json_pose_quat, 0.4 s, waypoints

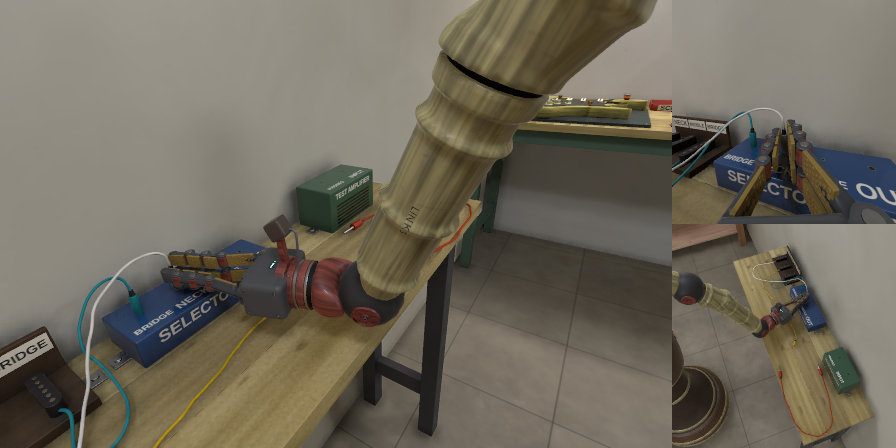R 807 -225 78, 100 6 -2, 6 -100 2, 10. Base. Camera 439 109 360, 31 -84 -45, -94 -32 -6
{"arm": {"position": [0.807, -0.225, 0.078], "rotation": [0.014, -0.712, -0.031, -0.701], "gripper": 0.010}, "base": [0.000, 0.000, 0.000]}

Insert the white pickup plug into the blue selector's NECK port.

{"arm": {"position": [0.801, -0.221, 0.052], "rotation": [0.015, -0.728, -0.030, -0.684], "gripper": 0.000}}
